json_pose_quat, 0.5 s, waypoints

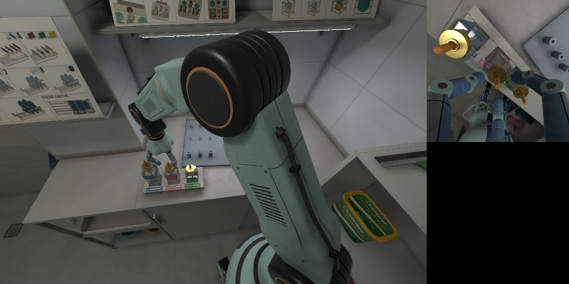R 455 225 1017, -1 0 -100, 1 -100 0, 46, tips 0 -31 146, 27 15 146, -27 16 146. Base. Camera 41 182 1561, 61 -24 -76, -37 -93 0
{"arm": {"position": [0.455, 0.225, 1.017], "rotation": [0.002, 1.000, 0.004, -0.006], "gripper": 0.046, "thumb": [0.000, -0.031, 0.146], "index": [0.027, 0.015, 0.146], "middle": [-0.027, 0.016, 0.146]}, "base": [0.000, 0.000, 0.000]}

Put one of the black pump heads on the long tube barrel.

{"arm": {"position": [0.496, 0.141, 1.041], "rotation": [0.000, 0.997, 0.072, 0.006], "thumb": [0.000, -0.030, 0.146], "index": [0.027, 0.014, 0.147]}}
